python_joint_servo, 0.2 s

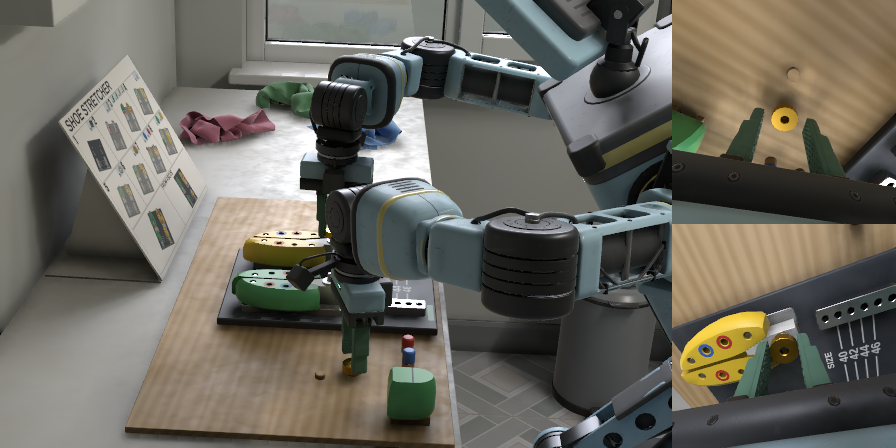R joints 129 22 -92 91 96 -91 164, 536 -74 88, 0 0 -100, -100 10 0, 30. L joints 135 49 -107 110 -85 80 75, 493 238 40, -1 0 -100, 26 -96 0, 44. Torso joints 325. Base. Camera 484 1466 757, 3 -92 -39, -100 -5 3
right.servo_j([2.244, 0.383, -1.601, 1.581, 1.669, -1.581, 2.866])
right.gripper.move(0.030)
left.servo_j([2.350, 0.855, -1.868, 1.920, -1.480, 1.395, 1.304])
left.gripper.move(0.044)
torso.move(0.325)
base.move(0.000, 0.000, 0.000)

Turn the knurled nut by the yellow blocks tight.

right.servo_j([2.272, 0.382, -1.646, 1.583, 1.695, -1.547, 3.007])
right.gripper.move(0.000)
left.servo_j([2.331, 0.853, -1.874, 1.916, -1.496, 1.380, 1.304])
torso.move(0.326)
